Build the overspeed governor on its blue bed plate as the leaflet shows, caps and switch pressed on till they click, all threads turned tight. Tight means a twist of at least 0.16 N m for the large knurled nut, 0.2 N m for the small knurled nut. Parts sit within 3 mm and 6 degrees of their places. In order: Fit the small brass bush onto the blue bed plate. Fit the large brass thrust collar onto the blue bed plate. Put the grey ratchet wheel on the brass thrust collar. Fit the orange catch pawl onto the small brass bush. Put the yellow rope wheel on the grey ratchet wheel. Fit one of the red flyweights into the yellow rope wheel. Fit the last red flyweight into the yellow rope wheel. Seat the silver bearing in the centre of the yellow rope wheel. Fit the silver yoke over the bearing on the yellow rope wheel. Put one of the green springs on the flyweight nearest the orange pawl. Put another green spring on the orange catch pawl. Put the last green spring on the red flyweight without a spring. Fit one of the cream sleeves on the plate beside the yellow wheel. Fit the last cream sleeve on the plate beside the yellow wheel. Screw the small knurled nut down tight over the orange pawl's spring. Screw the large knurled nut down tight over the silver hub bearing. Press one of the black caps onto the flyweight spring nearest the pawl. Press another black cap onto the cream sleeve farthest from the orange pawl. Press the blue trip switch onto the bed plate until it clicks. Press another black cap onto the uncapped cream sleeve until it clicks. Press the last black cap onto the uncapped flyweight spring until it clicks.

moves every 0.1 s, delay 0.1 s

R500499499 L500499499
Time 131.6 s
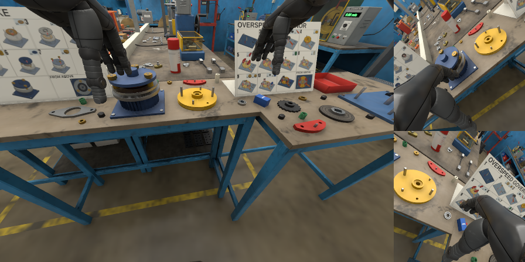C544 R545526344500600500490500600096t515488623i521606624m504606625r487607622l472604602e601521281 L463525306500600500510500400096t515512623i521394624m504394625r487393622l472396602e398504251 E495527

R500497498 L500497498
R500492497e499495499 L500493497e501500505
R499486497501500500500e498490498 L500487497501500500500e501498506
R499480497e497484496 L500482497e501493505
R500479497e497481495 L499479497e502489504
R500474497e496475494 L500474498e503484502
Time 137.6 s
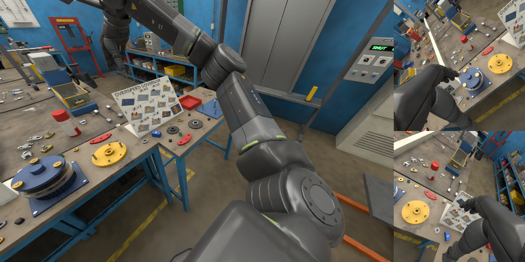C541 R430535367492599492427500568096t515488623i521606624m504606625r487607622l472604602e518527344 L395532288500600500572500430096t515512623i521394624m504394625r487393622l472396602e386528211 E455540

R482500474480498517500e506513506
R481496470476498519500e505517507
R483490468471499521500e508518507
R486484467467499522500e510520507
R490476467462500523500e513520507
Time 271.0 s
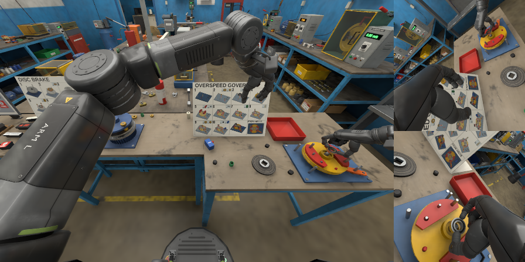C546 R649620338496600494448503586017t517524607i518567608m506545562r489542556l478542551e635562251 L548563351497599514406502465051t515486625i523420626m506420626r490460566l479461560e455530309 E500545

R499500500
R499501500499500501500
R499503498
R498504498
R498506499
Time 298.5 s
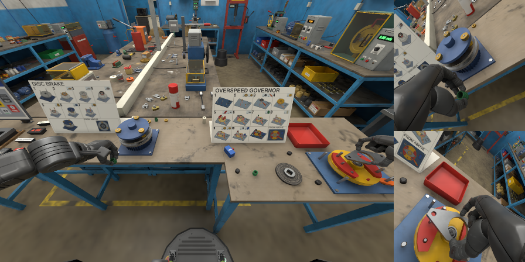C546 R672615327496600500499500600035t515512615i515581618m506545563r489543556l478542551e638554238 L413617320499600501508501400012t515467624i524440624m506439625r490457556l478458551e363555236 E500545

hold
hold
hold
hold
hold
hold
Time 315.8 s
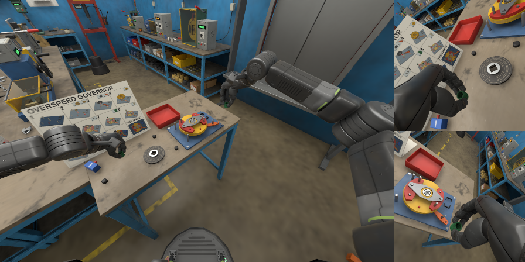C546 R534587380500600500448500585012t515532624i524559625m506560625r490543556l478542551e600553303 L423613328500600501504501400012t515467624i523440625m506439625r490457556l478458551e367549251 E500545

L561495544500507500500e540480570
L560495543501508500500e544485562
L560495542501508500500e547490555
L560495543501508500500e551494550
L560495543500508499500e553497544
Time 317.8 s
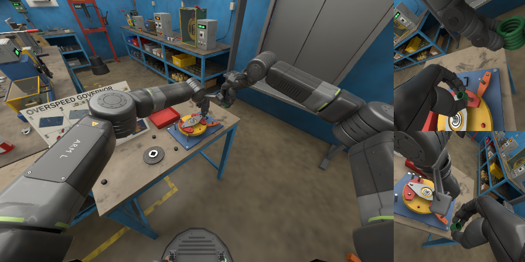C546 R533587379500600500448500585012t515532624i524559625m506560625r490543556l478542551e600553302 L508614394501600500469500405012t515467624i523440625m506439625r490457556l478458551e448553312 E500545

hold
L497499498501500499500
L496501497502500498500
L497503497
L498504498
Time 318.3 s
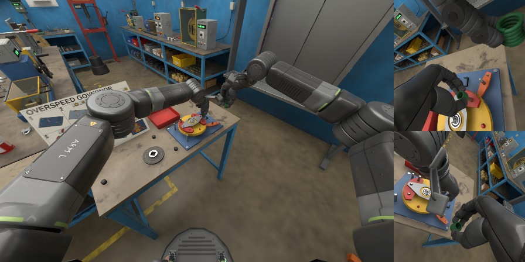C546 R534587379500600500448500585012t515532624i524559625m506560625r490543556l478542551e599553302 L508614394501600502468502405012t515467624i523440625m506439625r490457556l478458551e446552312 E500545

L499505499
L499505499
L500508498
L499511498
L499513498
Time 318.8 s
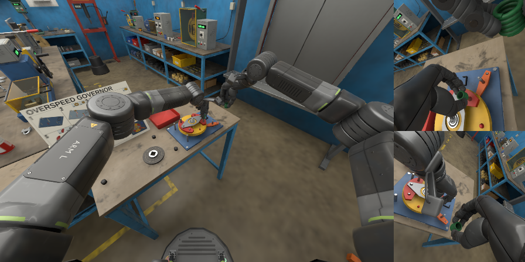C546 R534587379500600500448500585012t515532624i524559625m506560625r490543556l478542551e599553302 L508617394502600502469503405012t515467624i523440625m506439625r490457556l478458551e446554312 E500545

L498512499
L499509499
L499505499
hold
hold
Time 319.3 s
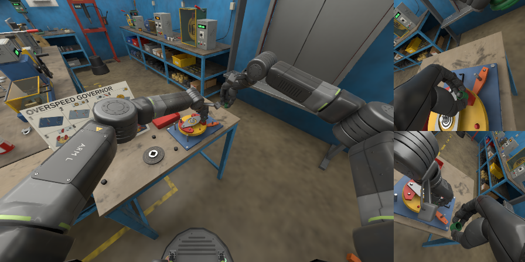C546 R534587379500600500448500585012t515532624i524559625m506560625r490543556l478542551e599553302 L508623394502600502468503405012t515467624i523440625m506439625r490457556l478458551e447558312 E500545

hold
hold
L498499498
L497499498
hold
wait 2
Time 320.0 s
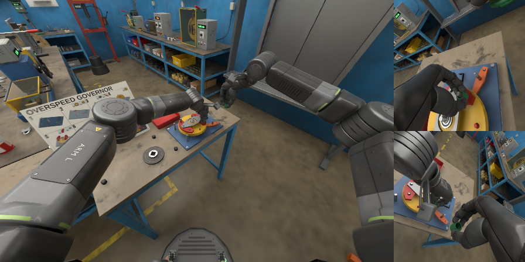C546 R534587379500600500448500585012t515532624i524559625m506560625r490543556l478542551e599553302 L507623394502600502468503405012t515467624i523440625m506439625r490457556l478458551e446558312 E500545

L498498499t500494499i500503499m500503499
Lt499500500i500501500m500501500
Lt500501500i500499500m500499500
L499497498t500501500i499498500m500498500
L499493498t500502500i499497500m500497500
Ri498493498m500492496 L499487498t500502500i500497500m500497500
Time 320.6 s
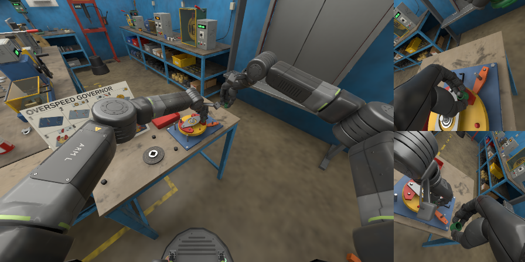C546 R534587379500600500448500585012t515532624i524559625m506560625r490543556l478542551e599553302 L507623394502600502469503405016t515469625i523437625m506437625r490457556l478458551e446558312 E500545

L498480498t500505500i500495500m500495500r500500503l500501503
L496476496i501496500m500497500r500501504e494484500
L488476489500501500500m500498500r500502507l501502506
R498501500 L479478481
R493509509500503500500 L471481474500502500500r500500504l500500503
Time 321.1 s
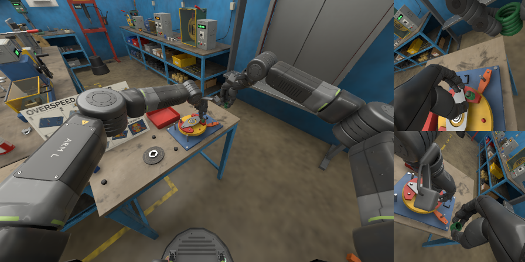C546 R533588379500600500448500585012t515532624i524559625m506559625r490543556l478542551e599553302 L504614391502600503468503405026t515474625i524432626m506432625r490459562l478460556e442551312 E500545

R488520519500507500500 L466482469499502500500r500500502l500500502
R483536529500512500500 L460482465499503501500r500500502l500500502e449479486
R482548533500515500500 L458484464498503501500e451481483
R482556533500517500500 L465494468r500500502
R484552530501517500500 L475504477
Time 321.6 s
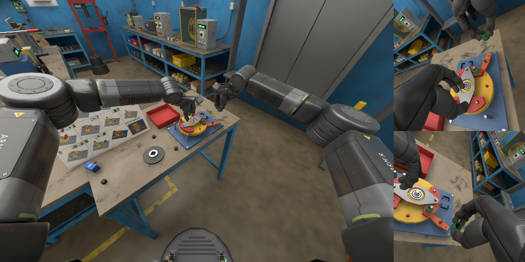C546 R527603392500600499464501593012t515532624i524559625m506559625r490543556l478542551e589558308 L487605375501600502464502407027t515474625i524432626m506432625r490459565l478461559e418540306 E500545

R488546522502513500500 L487506487499501500500
R493535514502508500500
R498520506501504500500 L501499498
R500507501
hold
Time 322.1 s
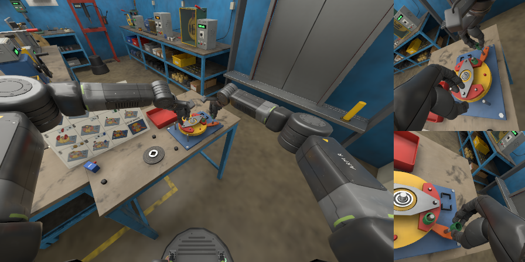C546 R523622400499600500479500598012t515532624i524559625m506559625r490543556l478542551e574567311 L483607371501600501463501407027t515474625i524432626m506432625r490459566l478461559e410540302 E500545

L500499498
hold
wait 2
R500498498 L501499500
R500497498
hold
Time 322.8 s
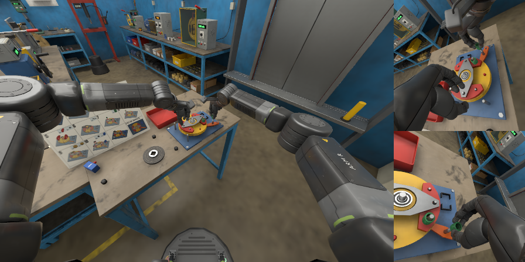C546 R522622400499600500479500598012t515532624i524559625m506559625r490543556l478542551e574567312 L483607371501600501463501407027t515474625i524432626m506432625r490459566l478461559e410540303 E500545

hold
hold
R500500498501500501500
R501501497502500503500
R501503497
R501505498
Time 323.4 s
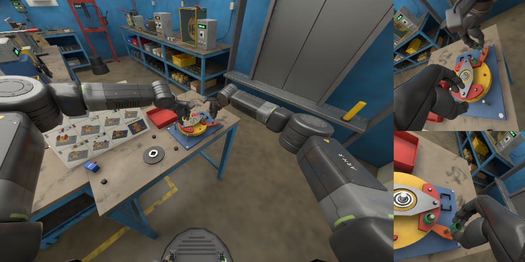C546 R522622400498600501479498598012t515532624i524559625m506559625r490543556l478542551e575568311 L483607371501600501463501407027t515474625i524432626m506432625r490459566l478461559e410540303 E500545

R500506499
R500506499t499512496i498492497m500493497e497502500
R500510499e497502500
R500514499
R501517498
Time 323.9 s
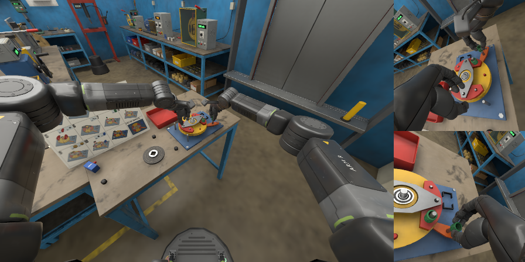C546 R523626400497600502479498598012t515532624i524558625m506559625r490543556l478542551e575569311 L483607371501600501463501407027t515474625i524432626m506432625r490459566l478461559e410540303 E500545

R501516498
R500511499
R500506499
hold
hold
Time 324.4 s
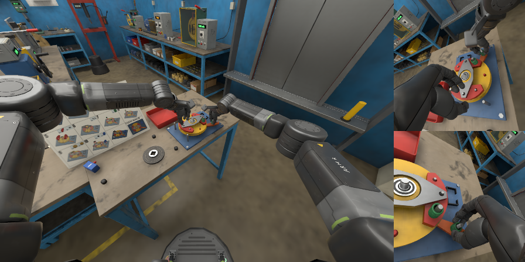C546 R523632400497600502479498598012t515532624i523558625m506559625r490543556l478542551e574573311 L483606371501600501463501407027t515474625i524432626m506432625r490459566l478461559e410540303 E500545

hold
hold
Rt500507499i499497499m500496499 L500491499
R500498499t499500500i500499500m500499500 L500483499
Rt500499500i500501500m500501500 L500479499
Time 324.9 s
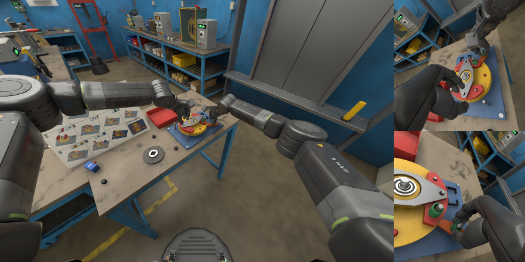C546 R523633400497600502479498598013t514531624i523558625m506559625r490543556l478542551e574573310 L483604371501600501463501407027t515474625i524432626m506432625r490459566l478461559e410540303 E500545

R500497498t500499500i500502500m500502500 L500483498
R500493498t500499500i500503500m500503500 L501488499
R500488499t500498500i500503500m500503500
R500482499t500495500i500507500m500506500r500498504l500499503
R501477497t501497500r500499504
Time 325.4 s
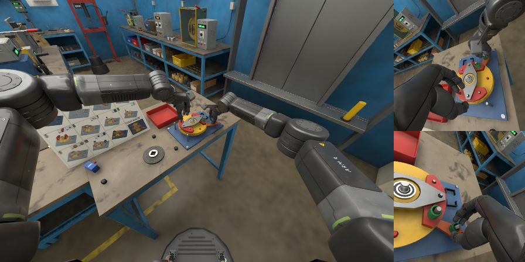C546 R523630400497600502479498598019t514528624i524562625m506563625r490543556l478541551e574572311 L483599371501600501463501407027t515474625i524432626m506432625r490459566l478461559e410537302 E500545

R504472492r500498507l501498506
R509471486500499500500l501499503 L500499498
R513470478500497500500r500500503e530484493
R518470471499497499500r500500502l500500502
R522468464499496499500r500500502
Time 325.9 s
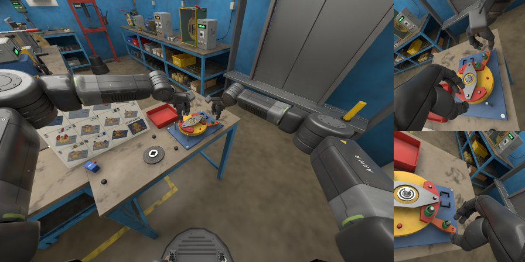C546 R526616394497600502477497597027t515526624i524568625m506568626r490541563l478539556e583566309 L483599371501600501463501407027t515474625i524432626m506432625r490459566l478461559e410537302 E500545

R524467460499495499500
R526463456499494499500r500500502l501500502
R527461454499494499500
R528460452498494499500
R527465454498494499500e534483471
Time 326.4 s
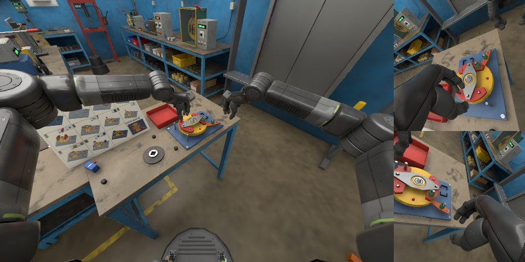C546 R539599374499600502469498595027t515526624i524568625m506568626r490541566l479539559e605558299 L483599371501600501463501407027t515474625i524432626m506432625r490459566l478461559e409537302 E500545

R522478462499495499500
R516493472499497499500
R508501485
R502500494
R499499499
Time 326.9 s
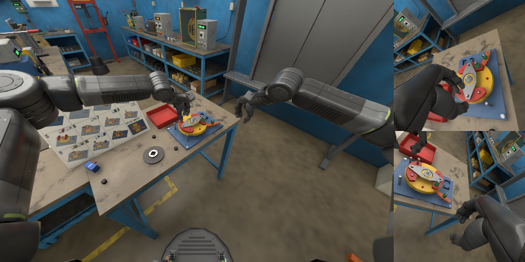C546 R548592360500600501464499593027t515526624i524568625m506568626r490541566l479539559e618555287 L483599371501600501463501407027t515474625i524432626m506432625r490459566l478461559e409537303 E500545

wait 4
L499498498
hold
hold
hold
B500502502
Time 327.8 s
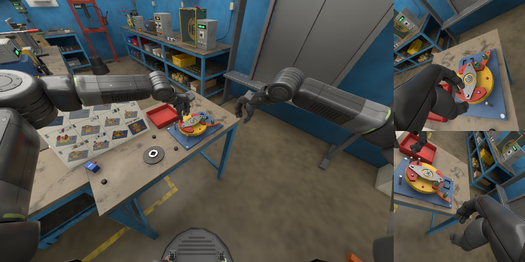C546 R548592360500600500464500593027t515526624i524568625m506568626r490541566l479539559e618554287 L483599371501600501463501407027t515474625i524432626m506432625r490459566l478461559e409537302 E500545

B498509506
B496520513
B494532520
B492542528
B490550533
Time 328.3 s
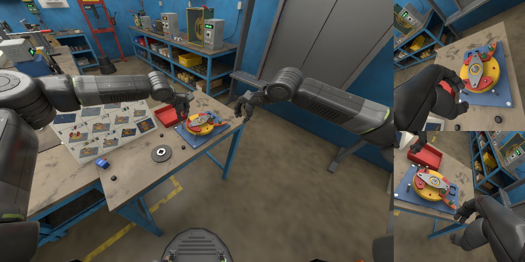C546 R547592360500600500464500593027t515526624i524568625m506568626r490541566l479539559e618554287 L481599371501600501463501407027t515474625i524432626m506432625r490459566l478461559e409537303 E500545

B488557537
B487562540
B486564543
B486564543
B486565543
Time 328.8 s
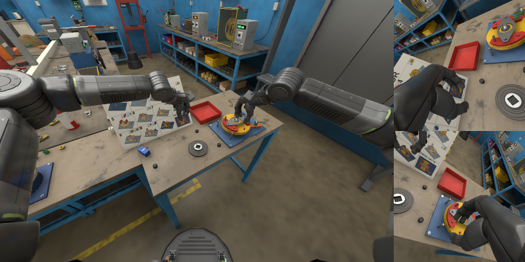C546 R548592359500600500464500593027t515526624i524568625m506568626r490541566l479539559e623554286 L483599371501600501463501407027t515474625i524432626m506432625r490459566l478461559e414537304 E500545

B487561541
B489555537
B490550533
B492542528
L503499499500500501500 B494532522
